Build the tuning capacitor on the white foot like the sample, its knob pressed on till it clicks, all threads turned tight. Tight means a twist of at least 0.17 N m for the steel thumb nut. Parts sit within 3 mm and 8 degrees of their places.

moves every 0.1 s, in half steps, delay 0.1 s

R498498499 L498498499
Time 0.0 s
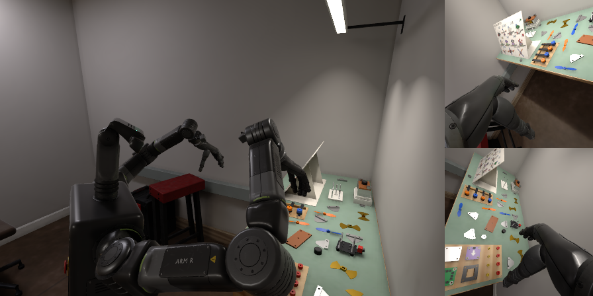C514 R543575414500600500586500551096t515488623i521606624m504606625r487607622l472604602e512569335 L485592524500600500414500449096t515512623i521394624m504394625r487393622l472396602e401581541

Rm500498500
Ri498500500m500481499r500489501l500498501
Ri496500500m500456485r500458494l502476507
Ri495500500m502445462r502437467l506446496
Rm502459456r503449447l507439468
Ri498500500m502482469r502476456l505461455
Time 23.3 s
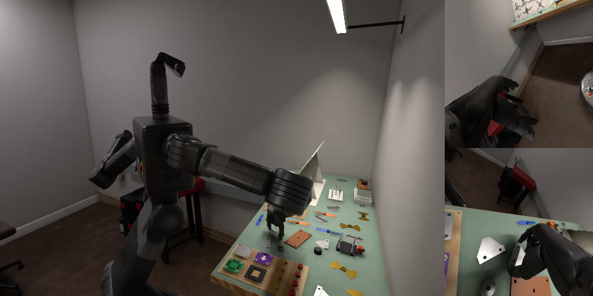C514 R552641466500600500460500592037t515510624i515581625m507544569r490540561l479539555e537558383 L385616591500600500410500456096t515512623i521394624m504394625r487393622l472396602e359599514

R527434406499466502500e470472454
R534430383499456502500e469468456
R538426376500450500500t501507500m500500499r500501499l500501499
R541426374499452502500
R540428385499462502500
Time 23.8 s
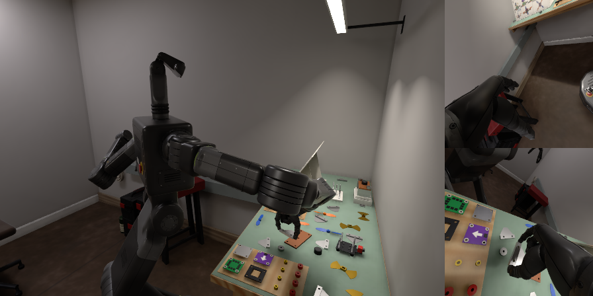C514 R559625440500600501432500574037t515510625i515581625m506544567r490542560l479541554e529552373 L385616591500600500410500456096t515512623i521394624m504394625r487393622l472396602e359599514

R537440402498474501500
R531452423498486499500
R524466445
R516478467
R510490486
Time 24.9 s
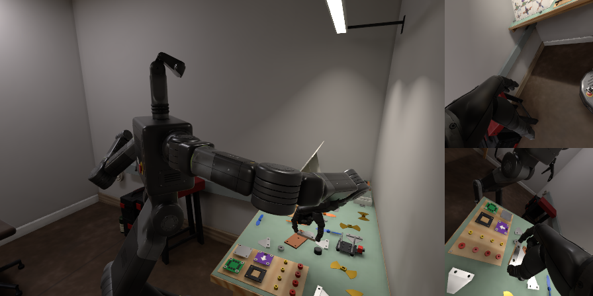C514 R566614422500600500424500565037t515510625i515581625m506544566r490542559l479541554e526549369 L385616591500600500410500456096t515512623i521394624m504394625r487393622l472396602e359599515

hold
R499498504
hold
R501498502
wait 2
B504502501
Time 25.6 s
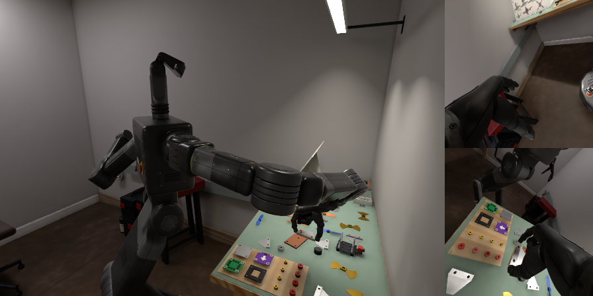C514 R566614422500600500424500565037t514510625i515581625m506544566r490542559l479541554e526549369 L385616591500600500410500456096t515512623i521394624m504394625r487393622l472396602e359599514

B510504501
B518508502
B525511503
B532515505
B538518506
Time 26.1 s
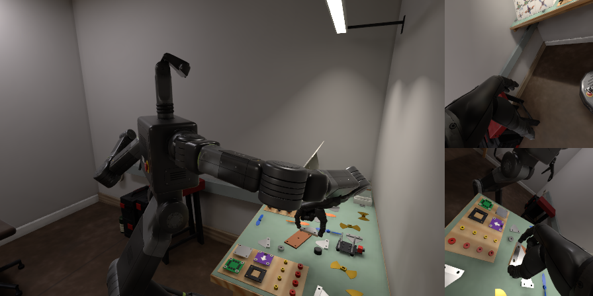C514 R575614434500600500423500564037t514510625i515581625m506544566r490542559l479541554e534549379 L392616600500600500411500455096t515512623i521394624m504394625r487393622l472396602e365599523

B544521506
B549523507
Rt501506500 B554524508
B558526508
B563529508
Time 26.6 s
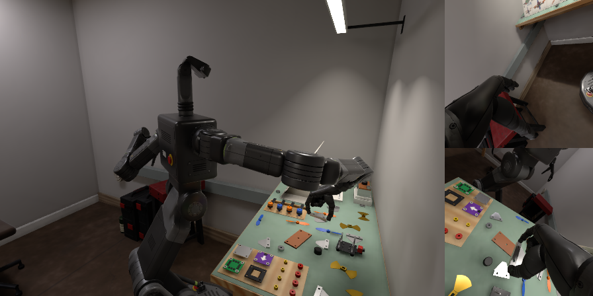C514 R595614461500600500422500562037t515510625i515581625m506544566r490542559l479541554e555549403 L408616622500600500412500452096t515512623i521394624m504394625r487393622l472396602e382599543

B564530509
B567531510
B567531510
B567531509
B567531509
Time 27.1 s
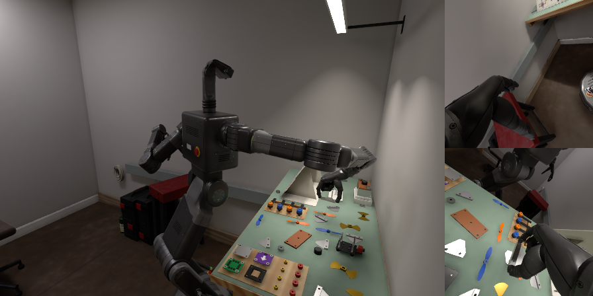C514 R617614493500600500420500560037t515510625i515581625m506544566r490542559l479541554e581549437 L425616649500600500414500450096t515512623i521394624m504394625r487393622l472396602e404599570

B565530509
B564530509
B560528509
B558526508
B552524508
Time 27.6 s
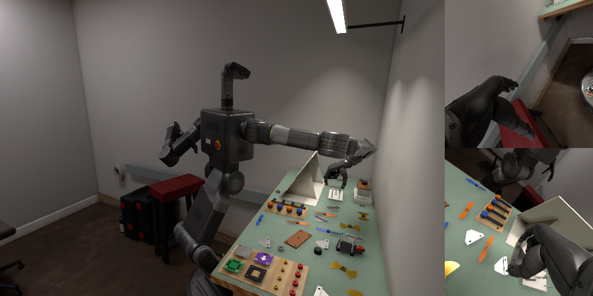C514 R639614527500600500418500557037t515510625i515581625m506544566r490542559l479541554e604549469 L442616676500600500415500447096t515512623i521394624m504394625r487393622l472396602e423599597

B547522507
B541519506
B536516505
B529514504
B522511503
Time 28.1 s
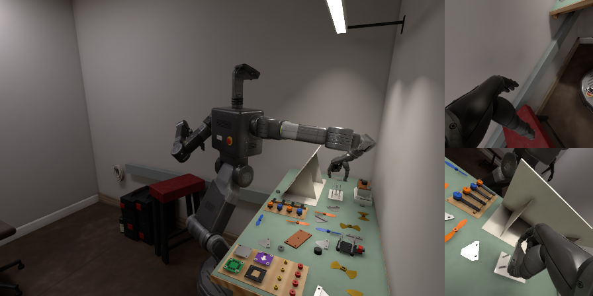C514 R653614550500600500417500555037t515510625i515581625m506544566r490542559l479541554e619549491 L453616695500600500416500445096t515512623i521394624m504394625r487393622l472396602e435599614

B515507502
B508503501
hold
hold
hold
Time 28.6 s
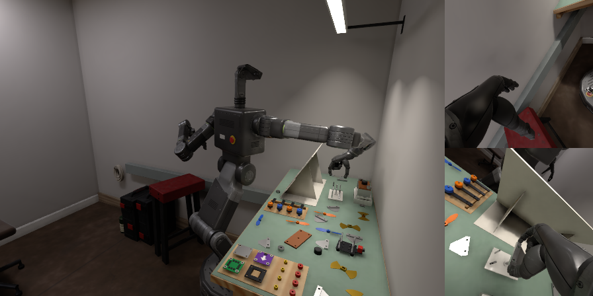C514 R655614553500600500416500555037t515510625i515581625m506544566r490542559l479541554e621549495 L454616697500600500417500445096t515512623i521394624m504394625r487393622l472396602e438599618

hold
hold
hold
hold
hold
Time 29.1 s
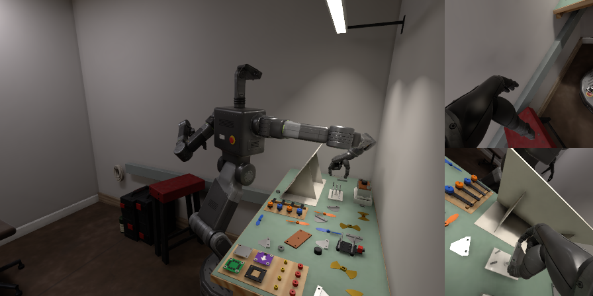C514 R655614553500600500416500555037t515510625i515581625m506544566r490542559l479541554e622549495 L454616697500600500417500445096t515512623i521394624m504394625r487393622l472396602e438599618

R500502500
R499518498502498499500
R496540491503494497500
R494554484500488500500
R494560479498482501500
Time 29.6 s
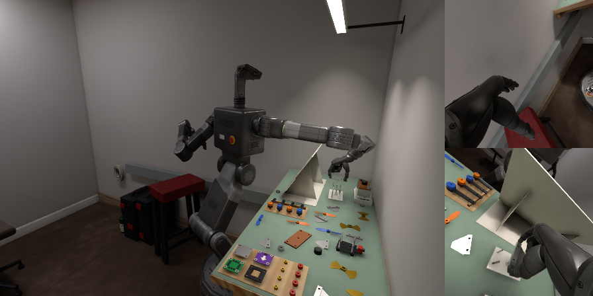C514 R654622550501600501414500551037t515510625i515581625m506544566r490542559l479541554e621551495 L454616697500600500417500445096t515512623i521394624m504394625r487393622l472396602e438599618

R496550484
R498538493498492501500
R500520500
hold
hold
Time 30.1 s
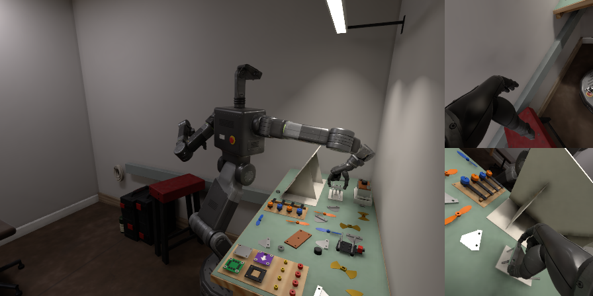C514 R653628548500600500411500546037t515510625i515581625m506544566r490542559l479541554e623553497 L454616697500600500417500445096t515512623i521394624m504394625r487393622l472396602e438599618

hold
R499498504
R498498506
R500500506
R501504504
R501506502
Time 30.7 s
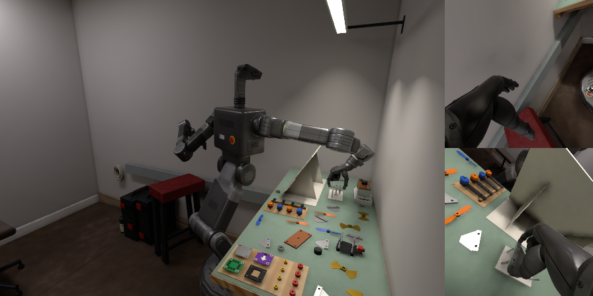C514 R653629549500600500411500546037t515510625i515581625m506544566r490542559l479541554e623553497 L454616697500600500417500445096t515512623i521394624m504394625r487393622l472396602e438599618

R499506502
R501506502
R501508502
R501508502
R501508502
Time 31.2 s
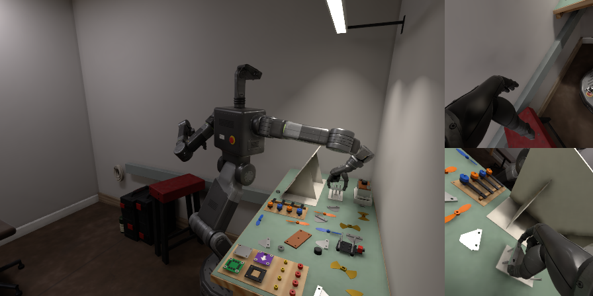C514 R653631549500600500411500546037t515510625i515581625m506544566r490542559l479541554e623554497 L454616697500600500417500445096t515512623i521394624m504394625r487393622l472396602e438599618

R501510502
R501510502
R499512502
R501514502
R501520502
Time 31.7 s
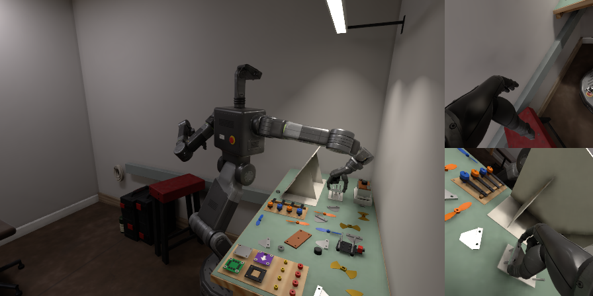C514 R653634549500600500411500546037t515510625i515581625m506544566r490542559l479541554e623555498 L454616697500600500417500445096t515512623i521394624m504394625r487393622l472396602e438599618

R501524502
R499528502
R501532502
R501530502
R501526502
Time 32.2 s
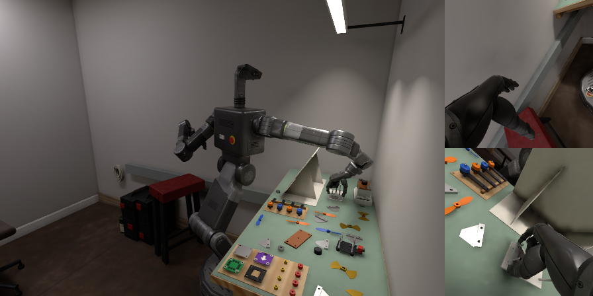C514 R653641549500600500411500546037t515510625i515581625m506544566r490542559l479541554e625557500 L454616697500600500417500445096t515512623i521394624m504394625r487393622l472396602e438599618

R501516502e503500505
R501510502e505496506
Rt499506499
hold
hold
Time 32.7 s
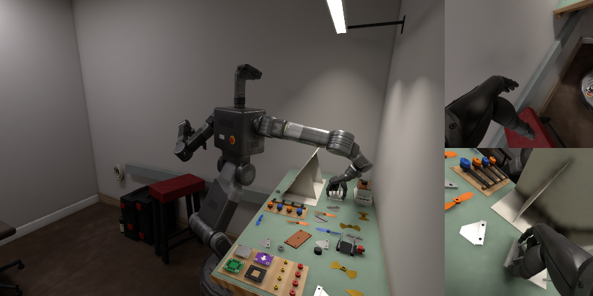C514 R653643549500600500411500546038t515510624i515582626m506544566r490542559l479541554e625557501 L454616697500600500417500445096t515512623i521394624m504394625r487393622l472396602e438599618

hold
Rt499505500i500496500
Rt500501500i500499500
Rt500499500i500501500
Rt500499500i500501500
Rt500498500i500502500
Rt500497500i500502500
Rt500496500i500504500
Rt500498500i500504500m500500503r500500502l500500502
Rm500500505r500499504
Rm500500506r500499504
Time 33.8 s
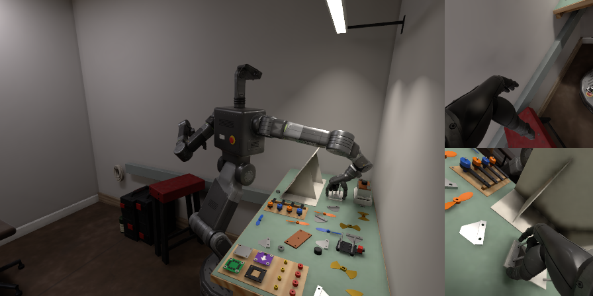C514 R653643549500600500411500546045t515506624i515587626m506543569r490542561l478541555e625557501 L454616697500600500417500445096t515512623i521394624m504394625r487393622l472396602e438599618

R499494502r500498503l500500502
R499474502m500500503r500499503
R501448502
R501426502l501498503
R502418501
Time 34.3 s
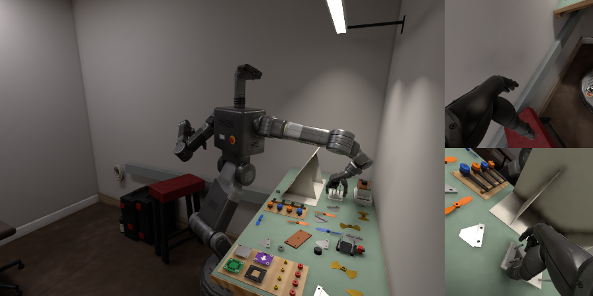C514 R653633549500600500411500546045t515506624i515588626m506543574r490540566l479540558e624555498 L454616697500600500417500445096t515512623i521394624m504394625r487393622l472396602e438599618

R503430497498502501500l500499501
R500446487495504503500l500500501
R477466472493494504500
R450482456493478504500
R434514441498454501500
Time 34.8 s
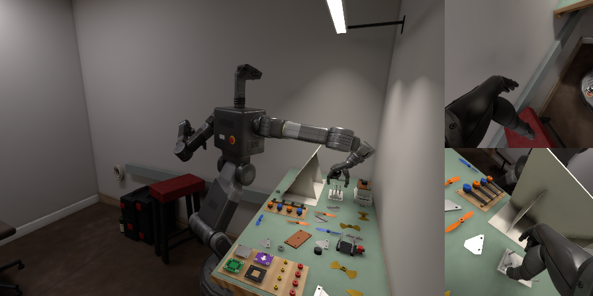C514 R649624544499600496409500542045t515506624i515588626m506543574r490540566l479539560e620551493 L454616697500600500417500445096t515512623i521394624m504394625r487393622l472396602e438599618

R437542432504438499500
R461562434506440500500
R485566444506456500500
R503558461504474501500
R507544475502486501500
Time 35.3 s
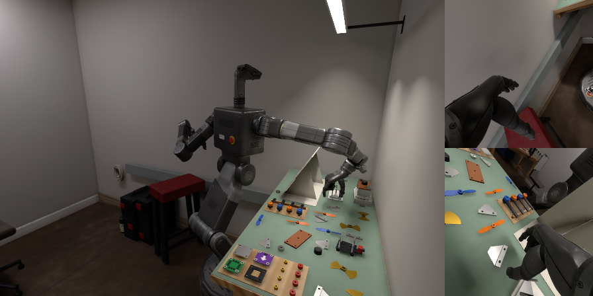C514 R640636530500600500400500504045t515506624i515588626m506543574r490540566l479539560e616553489 L454616697500600500417500445096t515512623i521394624m504394625r487393622l472396602e438599618

R505522491
hold
hold
R501498502
hold
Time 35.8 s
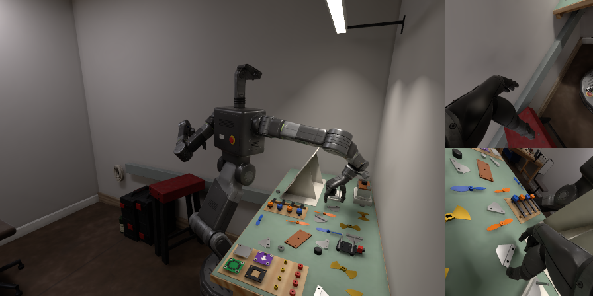C514 R641639528500600500400500502045t515506624i515588626m506543574r490540566l479539560e616553490 L454616697500600500417500445096t515512623i521394624m504394625r487393622l472396602e438599618

R502506501
R502518501498498499500
R502528501
R501532502e511502512
R499528502
R501518502
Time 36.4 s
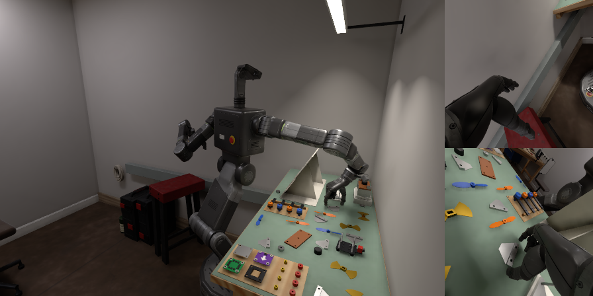C514 R641645528500600500400500501045t515506624i515588626m506543574r490540566l479539560e619554492 L454616697500600500417500445096t515512623i521394624m504394625r487393622l472396602e438600618

R502510501
hold
hold
hold
Rt500505500i500496500
hold
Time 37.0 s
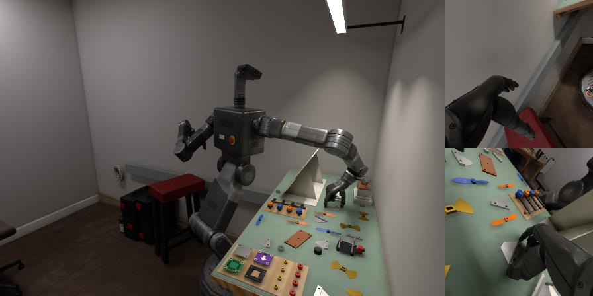C514 R641646528500600500400500501045t515506624i515588625m506543574r490540566l479539560e619555493 L454616697500600500417500445096t515512623i521394624m504394625r487393622l472396602e438600618

Ri500495500
Rt500504500i500495500
R501500502t500504500i500495500
Ri501495500
Rt500499500i501499500
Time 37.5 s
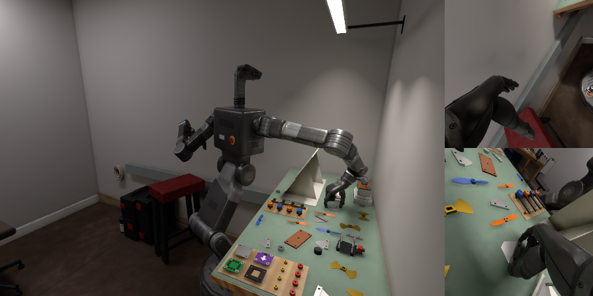C514 R641646528500600500400500501037t515512624i515585625m506543574r490540566l479539560e619555493 L454616697500600500417500445096t515512623i521394624m504394625r487393622l472396602e438600618

Rt500503500i501495500m500500499r500500499l500500499
Rt500504500i500494500m500500497r500500497l500500497
Rt500505500i500493500
Rt500505500m500500497r500500497l501500497
R501496502m500500497r500500497l501500498
R501484502m500500497l500500498
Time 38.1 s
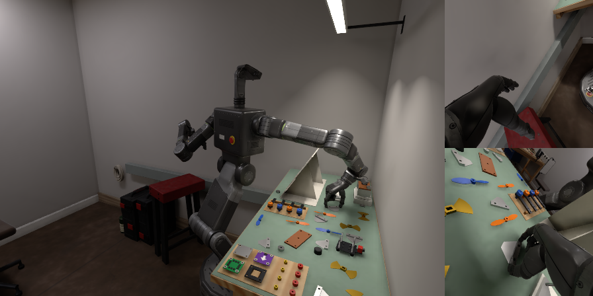C514 R641646528500600500400500501036t515512625i515584625m506544569r491540561l479539556e619555492 L454616697500600500417500445096t515512623i521394624m504394625r487393622l472396602e438600618

R501464502i501494500m500500497r499501498l500501498
R502434509500496500500
R505402520500492500500
R514384546500492500500t501506500m500501499r500501499l500500499
R528382575
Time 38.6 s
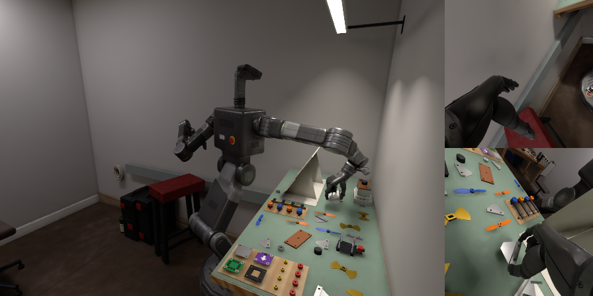C514 R642630531501600500400501497036t515512625i515583625m506544567r490541560l479540554e616551489 L454616697500600500417500445096t515512623i521394624m504394625r487393622l472396602e438600618

R545400605499504502500
R561430626499518502500e564494579
R571468635499534502500e568500595
R577504635500548500500e559506596
R572532617500556500500e546518586
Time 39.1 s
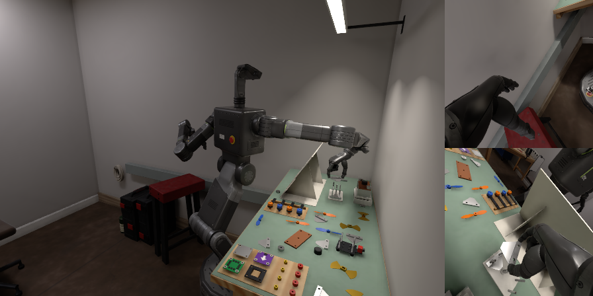C514 R658617562500600500402500520036t516512625i515583625m506544566r490541559l478540554e630551507 L455616697500600500417500445096t515512623i521394624m504394625r487393622l472396602e438599618

R561552591501558498500e529524565
R545558561501548498500
R527554531501530498500
R513540512
R505522504
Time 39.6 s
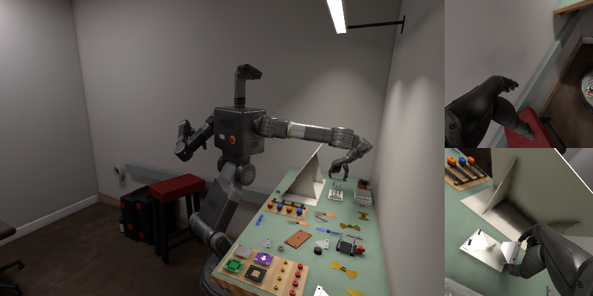C514 R665627572500600499411500546036t516512625i515583625m506544566r490541559l478540554e635556518 L454616697500600500417500445096t515512623i521394624m504394625r487393622l472396602e438599618

hold
hold
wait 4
R500500500
hold
hold
